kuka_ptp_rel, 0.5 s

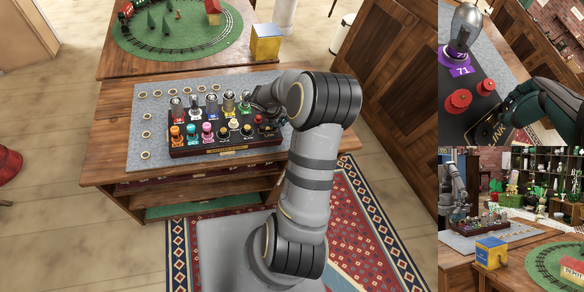R joints 18 33 12 106 116 -46 -64, 496 -146 89, 0 0 -100, 26 -97 0, 19, tips 13 22 105, 18 54 105, 3 52 105. Torso joints 520. Base. Head -9 56. Camera 9 149 725, 55 -8 -83, -15 -99 0

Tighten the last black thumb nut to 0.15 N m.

PTP_REL {A1 -2.09, A2 15.97, A3 -1.55, A4 -28.56, A5 21.18, A6 -29.78, A7 21.10}
GRIP(4.8)
SET_thumb({thumb_x -2.7, thumb_y -13.8, thumb_z 3.1})
SET_index({index_x 0.0, index_y 4.2, index_z 2.2})
SET_middle({middle_x -0.2, middle_y 1.0, middle_z 0.7})
